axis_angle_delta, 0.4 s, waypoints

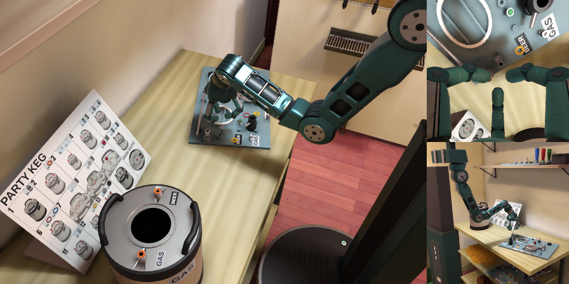R 470 -179 899, 0 0 -100, -52 85 0, 26, tips 0 -21 136, 18 11 137, -18 10 136. Base. Camera 321 665 1705, 14 -67 -73, -98 -20 0

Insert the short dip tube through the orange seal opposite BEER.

position: -0.5 -0.6 -5.6; rotation: -0.30 -0.01 -0.95 1.1; gripper: 2.6; thumb: 0.0 0.0 0.0; index: 0.0 0.0 0.0; middle: 0.0 0.0 0.0
base: 0.0 0.0 0.0
